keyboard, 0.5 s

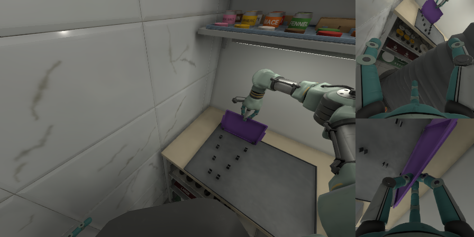R 384 487 548, 4 100 5, 62 -7 78, 4, tips 0 -11 147, 8 5 148, -8 5 148. L -241 528 36, 69 32 64, 44 -90 -2, 142, tips 0 82 147, 71 -41 147, -71 -41 147. Base. Camera 640, 0 67 74, 100 0 0

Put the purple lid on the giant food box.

R> d1 r13 x4 thumb 0 10 -4 index -8 -5 -7 middle 7 -5 -7
